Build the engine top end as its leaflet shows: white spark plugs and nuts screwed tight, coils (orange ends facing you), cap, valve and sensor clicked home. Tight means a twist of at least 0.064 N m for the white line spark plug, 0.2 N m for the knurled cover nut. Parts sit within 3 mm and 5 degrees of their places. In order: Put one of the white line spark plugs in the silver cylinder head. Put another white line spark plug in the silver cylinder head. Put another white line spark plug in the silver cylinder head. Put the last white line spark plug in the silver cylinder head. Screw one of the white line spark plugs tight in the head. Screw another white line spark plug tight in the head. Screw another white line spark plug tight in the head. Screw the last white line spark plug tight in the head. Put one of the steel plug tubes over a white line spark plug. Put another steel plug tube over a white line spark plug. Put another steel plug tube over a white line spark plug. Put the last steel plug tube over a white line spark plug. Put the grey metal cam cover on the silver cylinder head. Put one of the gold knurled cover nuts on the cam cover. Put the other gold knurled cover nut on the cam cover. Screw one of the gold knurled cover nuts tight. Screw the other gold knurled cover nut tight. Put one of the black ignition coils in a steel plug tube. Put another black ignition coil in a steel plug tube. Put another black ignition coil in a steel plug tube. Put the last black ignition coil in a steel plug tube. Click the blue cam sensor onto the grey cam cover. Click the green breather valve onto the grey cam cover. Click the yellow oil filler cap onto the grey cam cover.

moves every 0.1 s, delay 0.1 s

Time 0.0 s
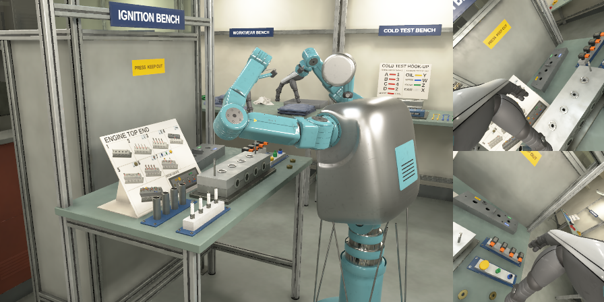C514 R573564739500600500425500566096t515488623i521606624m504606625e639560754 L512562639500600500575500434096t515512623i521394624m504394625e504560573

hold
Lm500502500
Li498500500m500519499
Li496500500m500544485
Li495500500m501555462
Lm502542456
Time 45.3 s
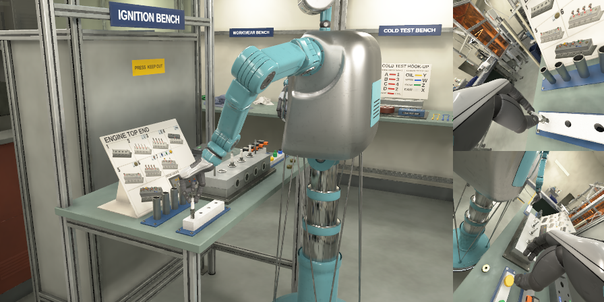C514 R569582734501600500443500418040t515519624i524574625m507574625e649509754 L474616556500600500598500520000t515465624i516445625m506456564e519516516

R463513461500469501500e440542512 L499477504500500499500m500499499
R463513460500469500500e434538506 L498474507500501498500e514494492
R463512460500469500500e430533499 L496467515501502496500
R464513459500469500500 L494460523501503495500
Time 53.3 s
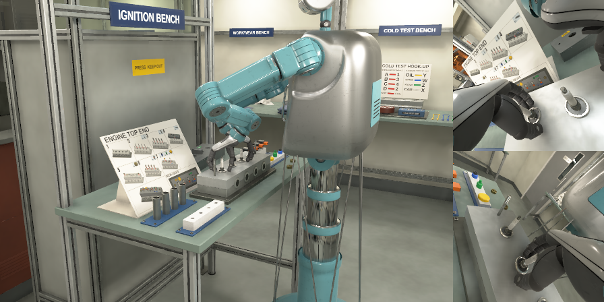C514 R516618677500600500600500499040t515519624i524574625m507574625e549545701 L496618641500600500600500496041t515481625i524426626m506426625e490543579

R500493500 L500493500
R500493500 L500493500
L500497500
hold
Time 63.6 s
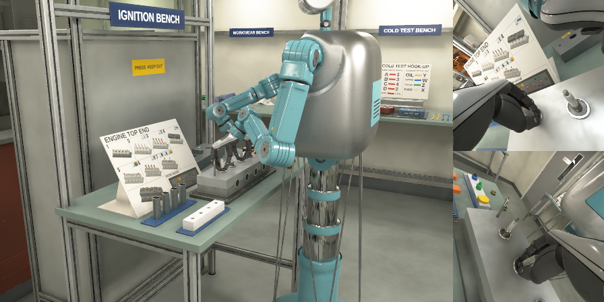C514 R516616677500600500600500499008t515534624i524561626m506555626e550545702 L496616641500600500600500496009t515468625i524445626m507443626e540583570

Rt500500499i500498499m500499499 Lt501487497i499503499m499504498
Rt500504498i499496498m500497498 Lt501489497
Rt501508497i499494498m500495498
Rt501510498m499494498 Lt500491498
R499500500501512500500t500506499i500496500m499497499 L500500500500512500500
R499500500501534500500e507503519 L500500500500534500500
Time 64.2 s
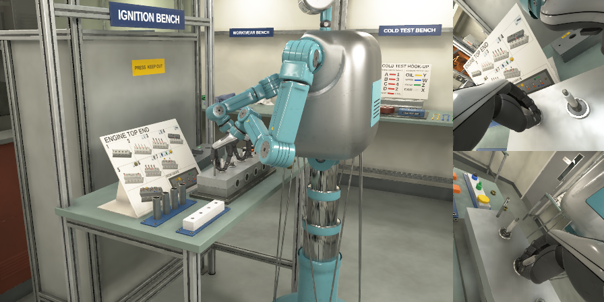C514 R516616677500600500600500499005t515536624i524560625m507553625e550545702 L496616641500600500600500496007t515466625i524445626m506443626e541583570

R500500500500550500500i499496499 L501501500500550500500
R500500501500554500500t501506498 L501501499500555500500t500490497m500505498e459468451
R500500501499555500500t502508497i499496498m500497498 L501500499500555500500i498504498m500506497
R500500501499556501500t503509497i499495498 L501500499500556499500t500488496
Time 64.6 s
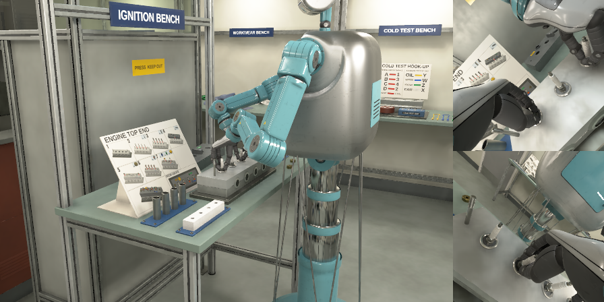C514 R516616677500600501581501441004t514536624i524559625m506552625e555548713 L497616641499600499578500438006t516465625i524446625m506443626e529575554

R501500501499555501500m500498499e539512542 L501501499500555499500
R501500500499552500500i499494498 L500500499501552499500t499489496
R501500500499550500500 L500500499501550499500e461465507
R501500500499550501500 L500500499500550499500e463470518
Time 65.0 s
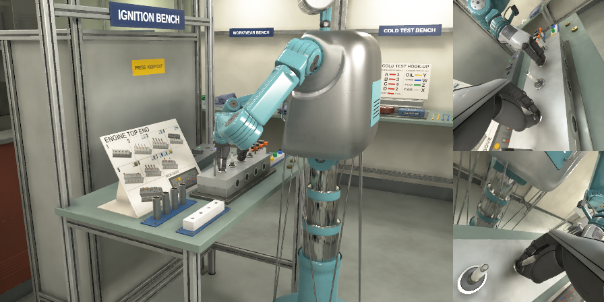C514 R516616678500600501514501401003t514537624i524559625m506550624e571553730 L497616640499600499510499400006t516465625i523446625m506443626e510558546

R502500499499551501500e538512517 L499500499500550499500
R502500499499550501500 L499500499500550499500
R502500498500550500500t504509497e533522498 L499500499500551500500
R502500498500552500500 L499500499500553500500
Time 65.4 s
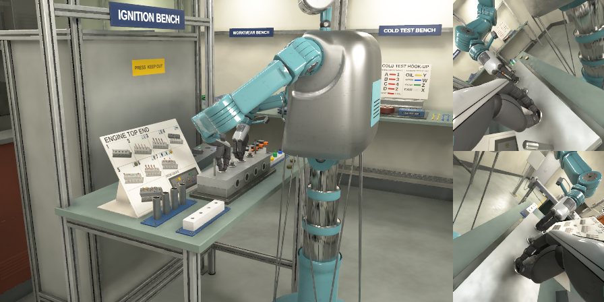C514 R516616678500600501443501418002t513537624i525558625m506550624e586557738 L497616640500600500441500419006t516465624i523445625m506443626e498550556

R501500498500554501500 L499500500499554500500
R501499497500555501500 L499500500499555500500e489494552
R501499497500556501500t505509497i498494498m500500501 L499499500499556500500
R500499497501556501500 L500500500499556500500
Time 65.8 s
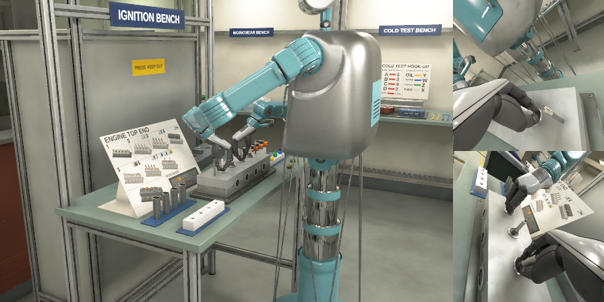C514 R517616678501600500402501481002t513537623i524558625m506550624e597570728 L496616640500600501401500485006t516464624i524445625m506443626e493550576

R500499497501556501500 L500500500499556500500t498490497
R500499497501556501500 L500499500499556501500
R499499497501553500500t506510497e482509442 L500499500499553501500e498485531
R499499497501535500500 L500499500499535500500
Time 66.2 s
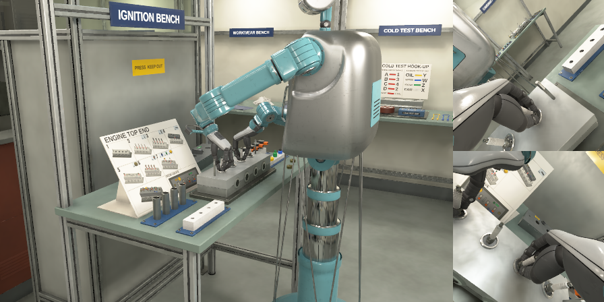C514 R517616678500600499420500559003t513537624i524558625m506550624e597581704 L496616640500600500422500562006t516465624i523445625m506443626e493547594

R499499498501514500500 L499499500499514500500
hold
hold
Rt504506499i499497499 Lt499494498i500502499m500503498
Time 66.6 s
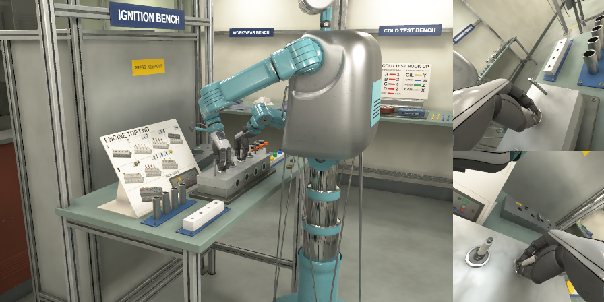C514 R517616678500600500442500582003t514537624i524558625m506550624e594582695 L496616640500600500445500583006t515465625i523445625m506443626e492544599

R498499498500498500500t500501500i500499500 L500500499500499500500t500499500i500501500m500501500
R498499498500497500500t500499500i500501500m500501500 L500500499500498500500t500501500i500499500m500499500
R498499498500493500500t500498500i500502500m500502500 L500499499500493500500t500502500i500498500m500498500
R498499499500475500500t501498500i500502500m500503500 L500500499501475500500t500502500i500497500m500497500e497501488
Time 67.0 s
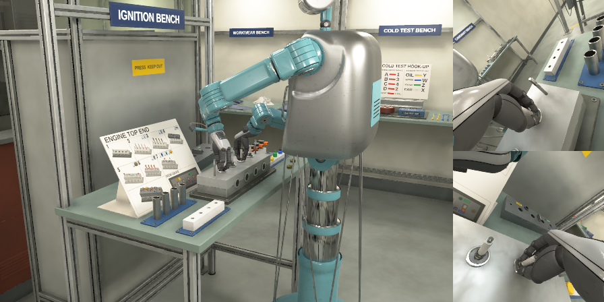C514 R517616678500600500441500581004t513536624i524559625m506550624e594582695 L496616640500600499444500583008t516466625i524445625m506443626e492544599

R498499499500456499500t501497500i500503500m500504501 L500500499501457500500t500502500i500497500m500497500
R498500499500446499500t501493500i500506500m500514501e511486557 L501500500500447500500t500506500i500492500m500493500
R498500499500444500500t502492500i500504500m501518501 L501500499500445500500t500504499
R499500499500444500500t501495500m501518500 L501501499501446500500i500494500
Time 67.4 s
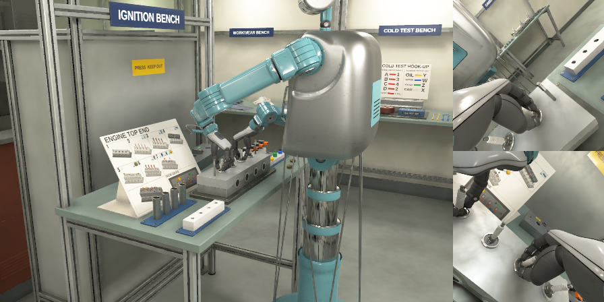C514 R517616678500600500408500539012t514532624i524563625m505554624e598580711 L496616640499600500409500542015t515470625i524441625m506438626e491545590

R500500500500444499500t501500500m501506500 L501501499501446500500m501499500e503504452
R500500500499444499500m500499500 L501500500501445500500
R500500501499444499500m500496501 L501500500501445499500
R499500501499447499500 L501500500501447499500
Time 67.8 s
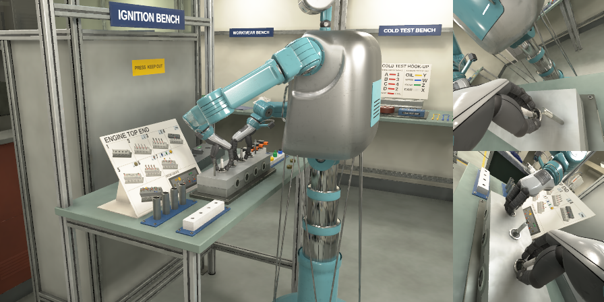C514 R516616677500600501408501460024t515528624i524565625m506569625e595567732 L496616640499600499407499463023t515472624i524435625m506434626e493547570

R498499501499449500500 L500500500501449500500
R498499500499449500500m500499500 L501500501501450501500
R499499500499449499500 L502500501501451501500e520509470
R499499499499449499500 L503500502501451500500e533528476
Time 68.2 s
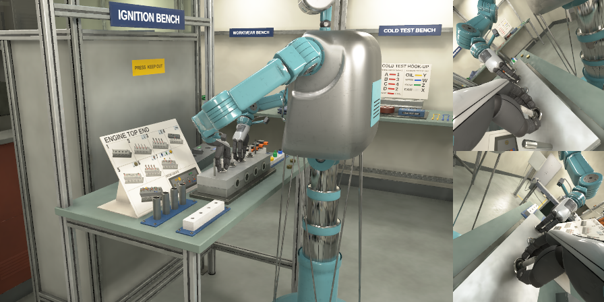C514 R516616678500600501461501408022t515529624i524565625m506566625e582555737 L496616640500600499459498409023t515472624i524435625m507435626e498547553

R500499498500448499500 L502500502501450500500e544541484
R500500498500446500500 L500500501501447501500
R500500499500445500500 L499499501501445502500
R500499499500445499500 L498499502500445502500
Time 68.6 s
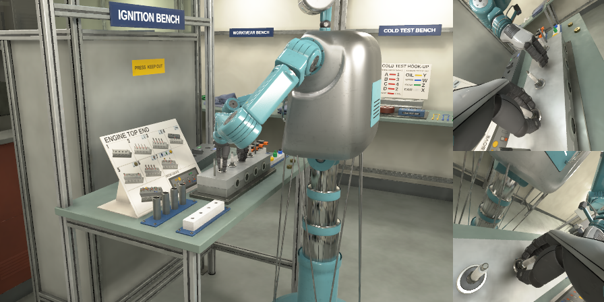C514 R516616677499600500535501406022t515529624i524565625m506565625e566551727 L497616640501600499531499405022t515472624i524435625m507435626e513561546

R501499499501444499500 L498499502500445501500
R501499499501444499500e472485456 L499500501500444501500
R501499499501444500500 L500500500499444501500
R500499500501457500500 L501499500499457501500
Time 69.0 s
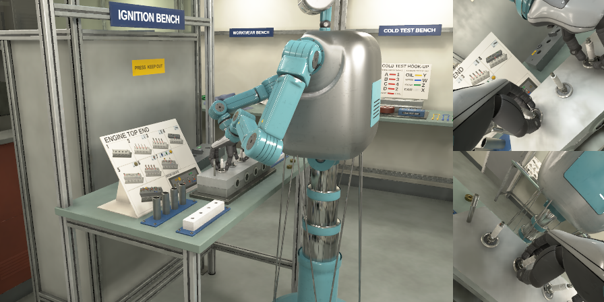C514 R516616677500600500592500461022t515529624i524565625m506565625e552546709 L496616641501600501591499458023t515472624i524435625m507435626e531577558

R500500501501478499500 L501499501499479501500
L501500501499494501500
hold
hold
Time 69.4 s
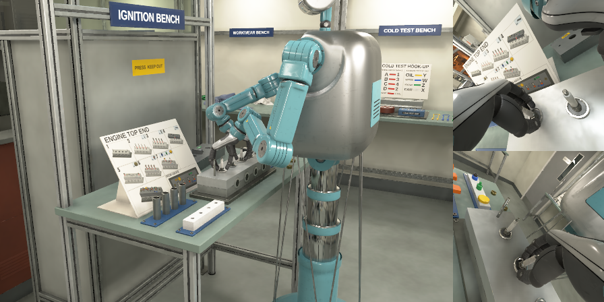C514 R516616677500600500600500499022t515529624i524565625m506565625e549544702 L497616641500600500600500496023t515472624i524435625m507435626e539583569

Rt500504500i500495500m500495500 Lt500496500i500504500m500506499
hold
Ri500495500m500495500 Li500504500m500506499
Rt500503500i500495500m500495500 Lt500497500i500505500m500505500
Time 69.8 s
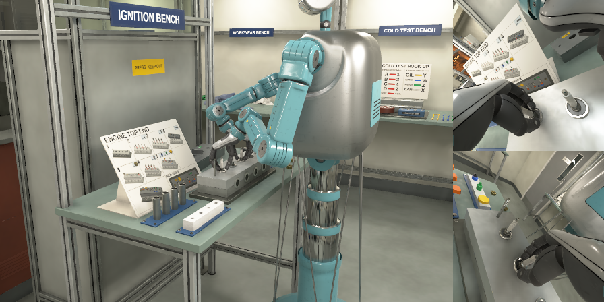C514 R516616677500600500600500499016t515531624i524562625m506562625e549544702 L497616641500600500600500496017t516469624i524437625m507439625e539583569

Rt500503500i500495500m500495500 L500500500m500499500
Rt500503501i500500499m500495500 Lt499497501i500505500m500499500
R500500500t500503500i499501499m500494499 Li500505500
Rt500504500m500494500 Lt500496500i500505500
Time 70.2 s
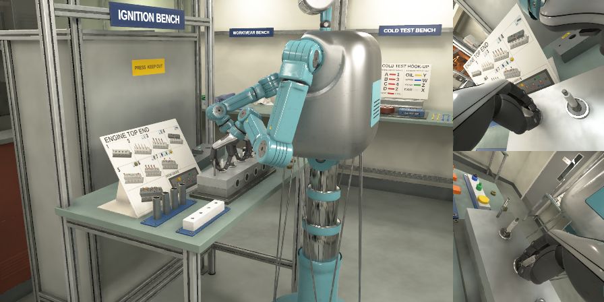C514 R516616677500600500600500499009t515534624i524559626m506556626e549544702 L497616641500600500600500496011t516467624i524442625m507439625e539583569

R500500500500512500500t500503499i499497500m500499499 L500500500500512500500t500500499i500506500
R500500500500534501500t500507498i500495499m500497498 L500500500499534500500t500496498i499501499m500502499
R499501500500549501500t501510496i499493498m499496496e514507533 L500501499499550500500t501492498i499502499m500504499
R499501500500555500500t502511496m499495497 L500500499500555500500t501488497i498503498m499505498
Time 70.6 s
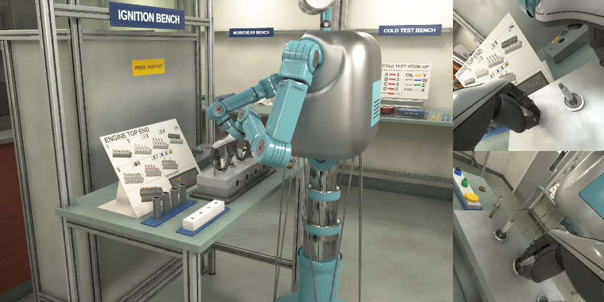C514 R516616677500600501597501477007t515535625i524559625m507555626e551545706 L497616641500600499596500473008t515466624i524447626m507439625e535581563

R500500501499556500500 L500499499501555499500
R500500501499555500500i499494499m500498500 L500500499501556499500t499490497i499505498e454456471
R500500500499554500500m500500501 L500500498500555499500m500503499
R501500500499553501500e539509537 L499500498500552499500
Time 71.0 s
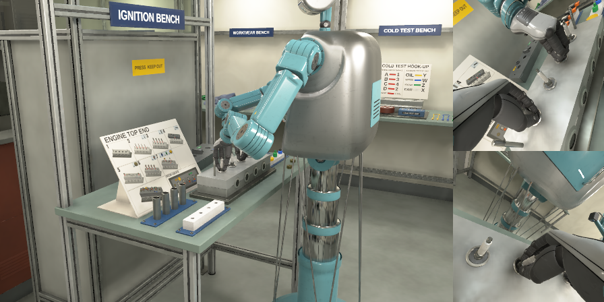C514 R516616677500600501551501414004t514536624i524559625m506551623e562550723 L497616640500600499547499412005t516463624i523446625m506441624e518566547

R501500500499551501500 L499500499501550499500e462466508
R501500500499550500500 L498499499501550499500e463469518
R501500499499550500500e538514516 L497499499500550499500
R502500498499551501500e543528501 L497499500500552499500
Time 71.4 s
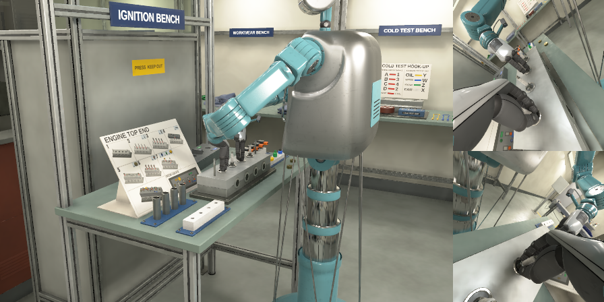C514 R516616678500600501477501403004t514536624i524558626m506551624e578553737 L497616640499600499474499404004t516462624i524447625m506441625e502551550

R502501498500552501500e541534490 L498499500501553499500t498493498i499503499m500505498
R502501498500553501500 L498499501501554499500
R501500498500555501500t505510497i499494498 L499499501500555500500
R501500498500556501500 L499499501500556500500
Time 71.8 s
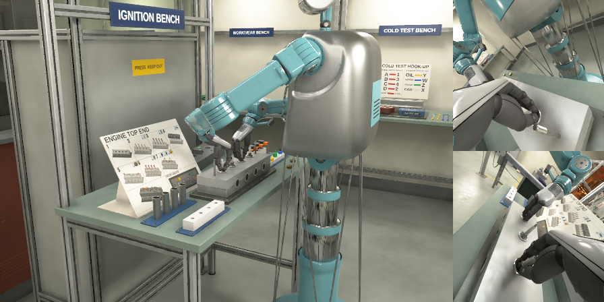C514 R516616678500600500416501446004t513536624i524558626m506552624e594565734 L496616639500600500414500449004t516462624i524447625m506441625e495550565

R501500498501556501500 L499499502499556500500
R500500497501556500500 L499499502499556500500e496491550
R500500497501556500500t506511497e492521443 L500499502499556500500t497492497m500504498
R500499497501556500500 L500499502500556500500
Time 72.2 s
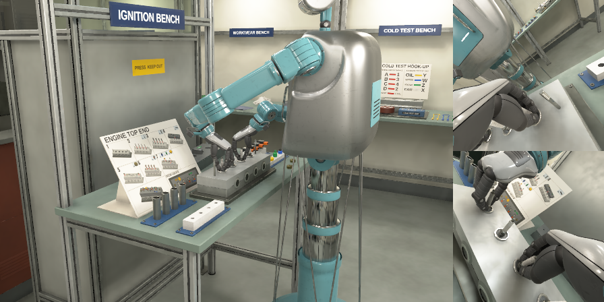C514 R517616678500600500403500524004t513536624i524557626m506552624e600579715 L496616639500600500404500527004t516463624i524447625m506441625e492548586

R500499497501552500500e481507446 L500499502500553500500e501489530
R500499497501533500500 L501499501499534500500
L501499501499513500500
R499499498501502500500t506510497i498493497m501501500
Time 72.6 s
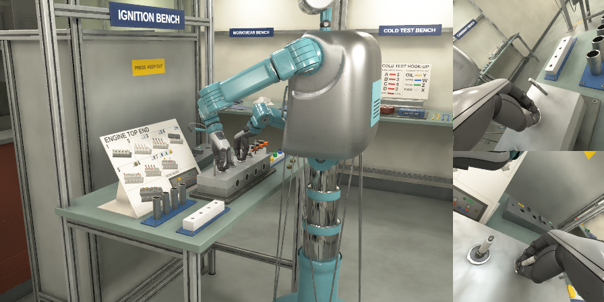C514 R517616678500600500441500580004t513536624i524558626m506552624e594582695 L495616640500600500443500582004t516463624i524447625m506441625e492544598

hold
hold
R499499498500499500500t505508498i499494498 Lt497494498i500501499m500503499
R499499498500498500500t502503499i500498499 L501499500500499500500t499498500m500501500
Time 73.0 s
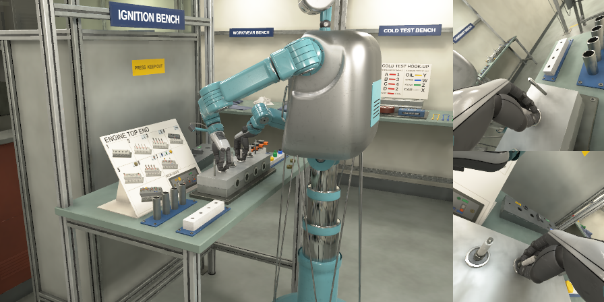C514 R517616678500600500442500582004t514536624i524558625m506552624e594582695 L495616640500600500445500583004t516463624i524447625m506441625e492544599

R499499498500497500500t500499500i500501500 L501499500500498500500t500501500i500499500m500499500
R498499498500493500500t500499500i500501500m500502500 L501499500500494500500t500501500m500499500
R498499498500475500500t500498500i500502500m500503500 L501499500500476500500t500502499i500498500m500498499
R498500499500456499500t500497500i500502500m500504500 L501500499500456500500t500502500i500497500m500497500
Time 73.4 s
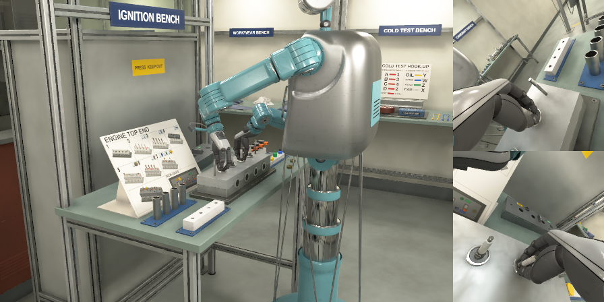C514 R517616678500600500439500579006t513535624i524560626m506552624e594582696 L496616640500600500441500581007t516465624i524446625m506440625e492544598

R498500499500446499500t501494500i500506500m500509501e511487557 L501500499500447500500t500506500i500492500m500494500e497505468
R498500499500444500500t502492500i500506500m500513501 L501500499500446500500t499507500i500489500
R499500499500444500500t501496500i500506500m500514501 L500500499501446500500i500492500m500498500
R500500500500444499500t501499500i500501500m500506501 L501500499501445500500t499502500
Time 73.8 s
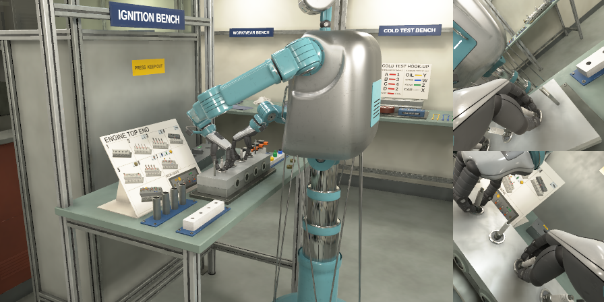C514 R516616678500600501402500520019t514529624i524564625m506561625e599577717 L496616640499600499403500523019t516470624i524439625m506435625e491546586

R500500500500444499500m500500501 L501500499500445500500e506502450
R499500501499444499500 L501500500501446500500t500499500
R499500501499446499500m500498500 L500500500501448500500
R498499501499449500500 L500500500501449500500
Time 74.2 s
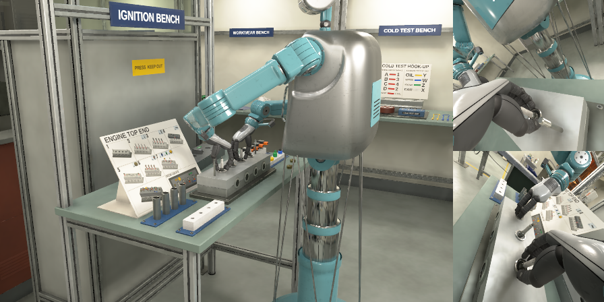C514 R517616677500600501418501442023t515528624i524566625m506566626e593564735 L497616640499600499416499445023t515472624i524435625m506435625e494548565

R498500500499450500500 L501501500501450501500
R499500500499449499500 L502500501501451501500e522511469
R499499499500448499500 L503499502501451500500e535529476
R499499498500447500500 L502500502501449500500e545541485
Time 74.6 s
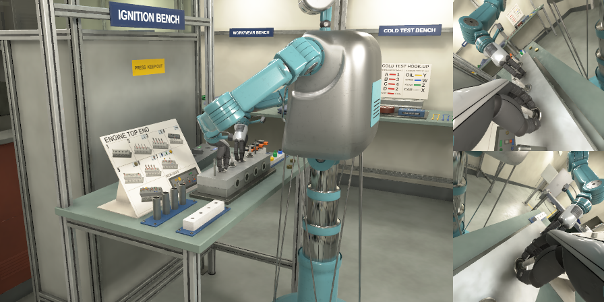C514 R516616678500600501478501402023t515528624i524566625m506566626e579554736 L497616640500600498476498403022t515472624i524435625m506435625e501549550

R500500498500447500500 L500500501501447501500
R501500499500446499500 L499500501500446502500e546541507
R500500499500445499500 L498499502500445502500
R500500499501445499500 L498499501500444502500
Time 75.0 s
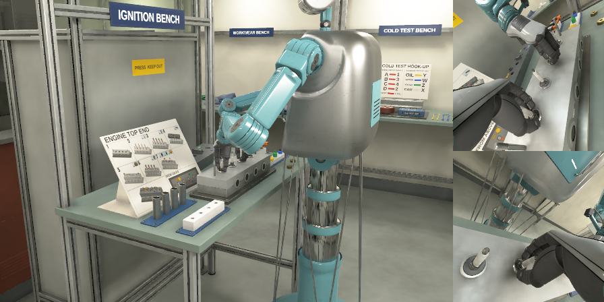C514 R516616677499600500553500415023t515528624i524566625m506566626e562550723 L497616640501600499549499413022t515472624i524435625m506435625e519566547

R501499499501445500500 L499499501500444502500
R501499500501445500500 L500500501499445501500e537530552
R500500500501457500500 L501500501499457501500
R499500500502478500500 L500499501499478501500
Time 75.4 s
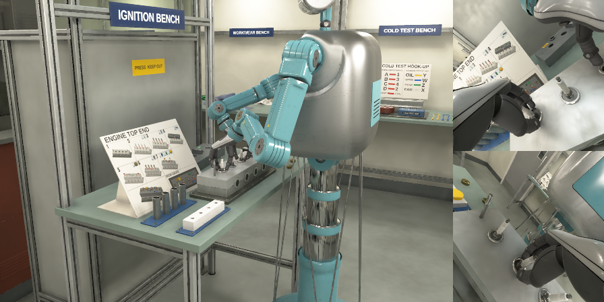C514 R516616677500600499598500480023t515528624i524566625m506566626e551545706 L497616640501600501597499477022t515472624i524435625m506435625e537581564

L500499501499494501500
R500500500
hold
Rt500504500i500495500m500494500 Lt500496500i500503500m500504500
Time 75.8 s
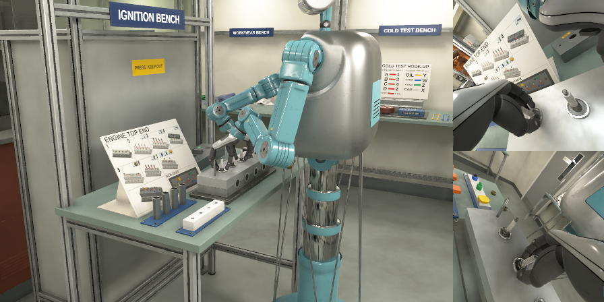C514 R516616677500600501600500499023t515528624i524566625m506566626e549544702 L496616641500600500600500496022t515472624i524435625m506435625e540583570

hold
Rt500504500i500495500m500494500 Lt500496500i500503500m500504500
Rt500504500i500494500m500494500 Lt500496500i500503500m500504500
Rt500504500i500495500m500494500 Lt500496500i500503500m500504500
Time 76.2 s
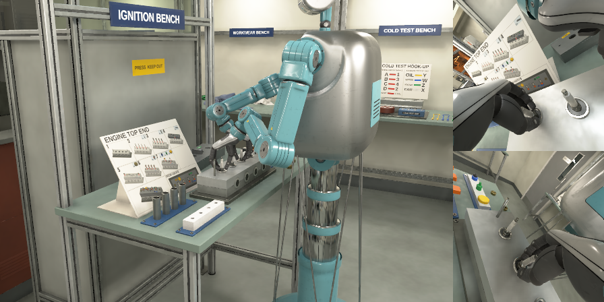C514 R516616677500600501600500499014t515532624i524561625m506560626e549544702 L497616641500600500600500496015t515468624i524438625m506438625e540583570

Rt500504500i499499499m500494499 Lt500496500i500503500m500504500
Rt500504500i499500499m500494499 Lt500501500i500503500m500504500
Rt500502499i499496499m500498499 Li500503501m500499500
Rt501506498i499493499m500497498 Li500504501
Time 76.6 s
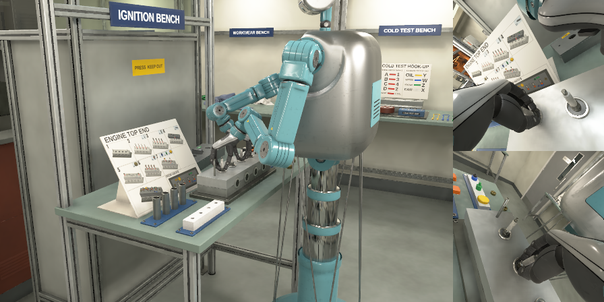C514 R516616677500600501600500499007t515535625i524560625m506554626e549544702 L497616641500600500600500495010t515466625i524441625m506442626e540583570

Li500505500
R500500500500512500500t501507498i499493498 L500500500500512500500i500507500
R499500501499534500500t501508497m499496498e507503519 L500501500500534500500t500496499i499503499m500502499
R499500501499549500500t501507498m500497499 L501501499500549500500t501492498i499504498m500504499
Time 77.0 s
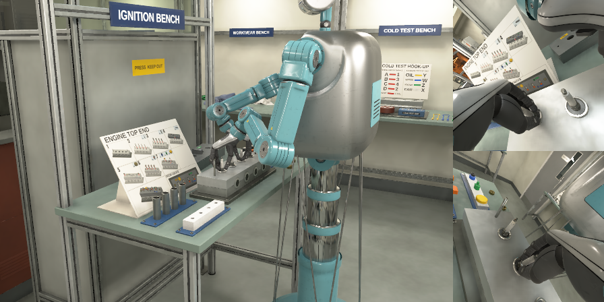C514 R516616677500600501600500493006t515535624i524558626m507554625e550545703 L497616641500600500599500489010t515468624i524445626m506440625e539583568

R499500501500555500500t501506498m500498499 L501500499500555500500t501489497i498504497m500506498
R500500501500556500500t502507498 L501500498500556499500t500489497
R500500501500555500500t502509498i498493498e535513544 L501499498500556499500t500489497
R500500501499554500500t503509497 L500499498500555499500m500505498
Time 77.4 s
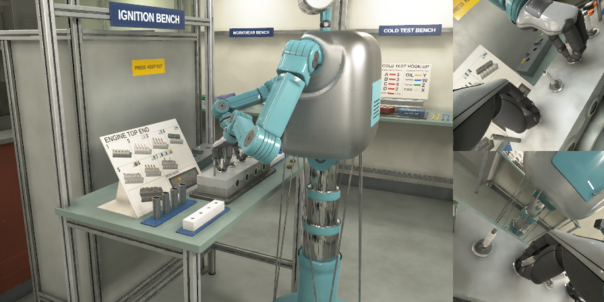C514 R516616677500600501567501425005t514535624i525557626m506552624e559549718 L497616641499600499564500423006t516465624i523448626m506442625e524571550

R501500501499552501500t503510497i498492498m500498500 L500499498500552499500t499491497i499504498m500506498
R501500501499551501500 L500499499500551499500e459463508
R501501501500550500500 L499500499500550499500e461466518
R502501500500550500500 L498499499500550499500
